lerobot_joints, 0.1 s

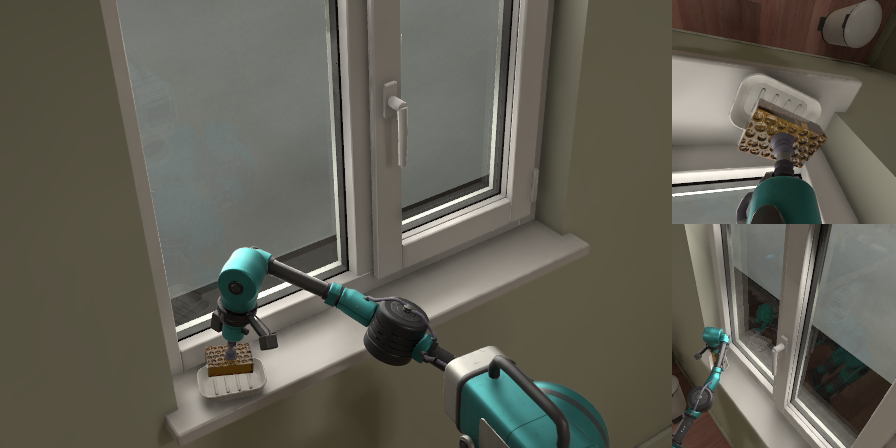R joints 134 6 -74 23 -97 100 -159, 623 -72 71, 19 11 -98, 5 99 12, 0. Torso joints 381. Camera -210 866 1152, 45 -71 -55, -86 -51 -4
{"j1.pos": 134.2, "j2.pos": 6.4, "j3.pos": -74.0, "j4.pos": 22.9, "j5.pos": -96.9, "j6.pos": 99.8, "j7.pos": -158.6, "grip.pos": 0, "t1.pos": 381.4}

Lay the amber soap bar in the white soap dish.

{"j1.pos": 134.0, "j2.pos": 5.4, "j3.pos": -74.1, "j4.pos": 20.8, "j5.pos": -97.0, "j6.pos": 99.3, "j7.pos": -160.6, "grip.pos": 0, "t1.pos": 381.4}
